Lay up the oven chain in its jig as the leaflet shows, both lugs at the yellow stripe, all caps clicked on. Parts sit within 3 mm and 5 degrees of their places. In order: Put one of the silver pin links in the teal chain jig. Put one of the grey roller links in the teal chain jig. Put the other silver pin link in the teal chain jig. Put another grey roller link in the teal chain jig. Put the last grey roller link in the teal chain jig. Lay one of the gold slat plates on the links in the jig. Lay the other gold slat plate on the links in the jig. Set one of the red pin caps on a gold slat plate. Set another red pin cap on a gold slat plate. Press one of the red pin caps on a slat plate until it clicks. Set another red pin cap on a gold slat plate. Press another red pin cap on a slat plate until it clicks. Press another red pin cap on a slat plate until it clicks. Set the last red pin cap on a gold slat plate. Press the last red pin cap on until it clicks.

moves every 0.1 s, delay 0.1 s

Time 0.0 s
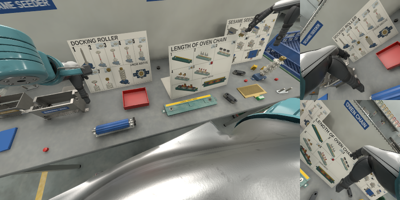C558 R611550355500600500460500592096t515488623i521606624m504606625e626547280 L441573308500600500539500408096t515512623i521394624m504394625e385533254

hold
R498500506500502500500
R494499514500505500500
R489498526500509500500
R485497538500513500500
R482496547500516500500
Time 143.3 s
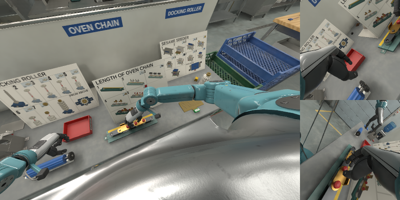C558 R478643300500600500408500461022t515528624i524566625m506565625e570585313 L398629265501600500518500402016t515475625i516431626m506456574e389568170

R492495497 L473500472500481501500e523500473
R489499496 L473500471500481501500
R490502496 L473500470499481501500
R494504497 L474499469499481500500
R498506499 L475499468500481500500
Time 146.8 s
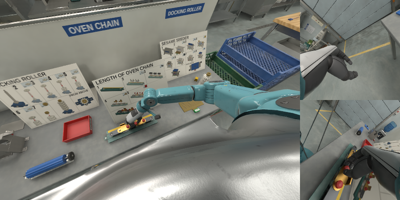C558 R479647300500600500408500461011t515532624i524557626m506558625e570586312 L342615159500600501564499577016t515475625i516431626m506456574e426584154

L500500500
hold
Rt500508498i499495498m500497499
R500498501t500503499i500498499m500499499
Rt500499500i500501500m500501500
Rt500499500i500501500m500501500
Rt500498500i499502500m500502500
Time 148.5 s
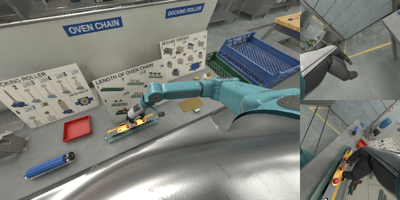C558 R486633302500600501404500473030t515525624i524569626m506569625e582579313 L342615159500600501564500577016t515475625i516431626m506456574e426584154

R546490513500515500500
R545496512500514500500
R538499511499511500500
R529501509500508499500
R519502506500505499500
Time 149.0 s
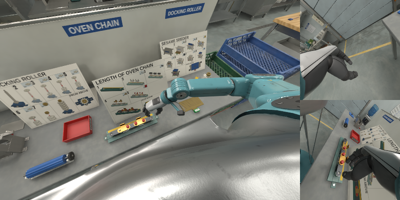C558 R508629309500600500400500498030t515524624i524569626m506569625e603568306 L342615159500600501564500577016t515475625i516431626m506456574e426584154

R511501503
R505501501500501500500
hold
R500500500
hold
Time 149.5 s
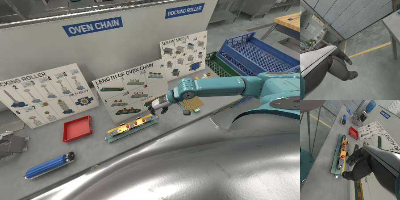C558 R512630310500600500400500501030t515524624i524569626m506569625e606566304 L342615159500600501564500577016t515475625i516431626m506456574e426584154

hold
B498503496
B495509490
B492517483
B488524475
B485530468
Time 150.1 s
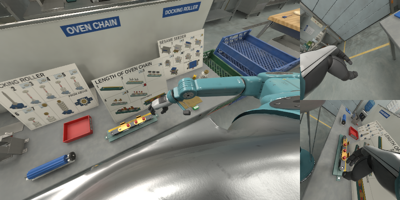C558 R512630310500600500400500501030t515524624i524569626m506569625e606566306 L342614159500600500564500577016t515475625i516431626m506456574e427584154

B482536462
B480541456
B478547451
B476551446
B475555442
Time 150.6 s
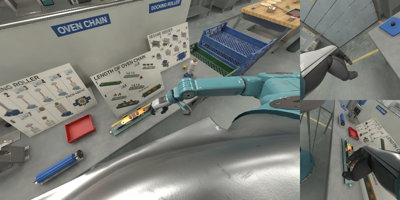C558 R512630310500600500400500501030t515524624i524569626m506569625e606566304 L342614159500600500564500577016t515475625i516431626m506456574e426584154

B473559438
B472562436
B471563434
B471564432
B471565432
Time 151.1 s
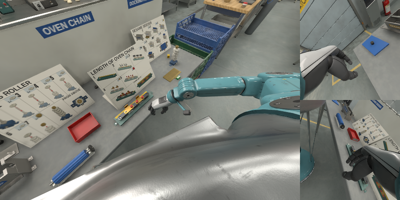C558 R512629310500600500400500501030t515524624i524569626m506569625e606566310 L342615159500600501564500577016t515475625i516431626m506456574e430584156

B471565432
B472563433
B472561436
B473559439
B474555442
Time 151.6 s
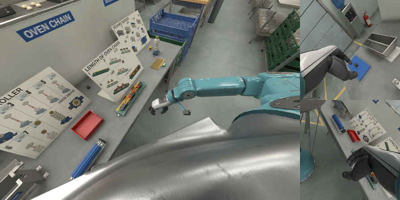C558 R512629310500600500400500501030t515524624i524569626m506569625e606566309 L342615159500600500564500577016t515475625i516431626m506456574e429584155

B476551446
B478547451
B481541456
B483535462
B486529468
